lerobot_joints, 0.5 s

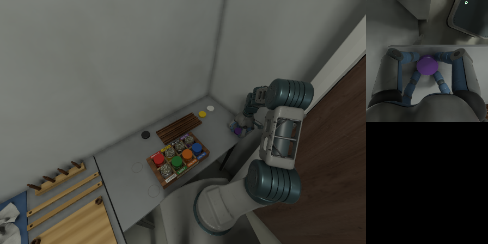R joints 89 -58 41 99 0 39 -94, 417 -375 18, 0 0 -100, 45 89 0, 56, tips 0 -38 157, 37 0 157, 0 38 157, -38 0 158. Torso joints 543. Base. Camera 13 139 760, 61 -20 -77, -31 -95 0
{"j1.pos": 89.0, "j2.pos": -58.4, "j3.pos": 41.5, "j4.pos": 99.0, "j5.pos": 0.0, "j6.pos": 39.4, "j7.pos": -93.9, "grip.pos": 35, "thumb_x.pos": 0.0, "thumb_y.pos": -37.8, "thumb_z.pos": 157.1, "index_x.pos": 37.3, "index_y.pos": 0.0, "index_z.pos": 157.3, "middle_x.pos": 0.0, "middle_y.pos": 37.6, "middle_z.pos": 157.4, "ring_x.pos": -37.7, "ring_y.pos": 0.0, "ring_z.pos": 157.6, "t1.pos": 542.7, "forward.pos": 0.0, "left.pos": 0.0, "turn_left.pos": 0.0}

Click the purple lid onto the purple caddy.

{"j1.pos": 89.0, "j2.pos": -58.4, "j3.pos": 41.6, "j4.pos": 99.0, "j5.pos": 0.0, "j6.pos": 39.4, "j7.pos": -93.9, "grip.pos": 21, "thumb_x.pos": 0.0, "thumb_y.pos": -14.3, "thumb_z.pos": 148.3, "index_x.pos": 2.3, "index_y.pos": 0.0, "index_z.pos": 141.4, "middle_x.pos": 0.0, "middle_y.pos": 2.4, "middle_z.pos": 141.6, "ring_x.pos": -2.6, "ring_y.pos": 0.0, "ring_z.pos": 141.7, "t1.pos": 542.7, "forward.pos": 0.1, "left.pos": 0.0, "turn_left.pos": 0.0}
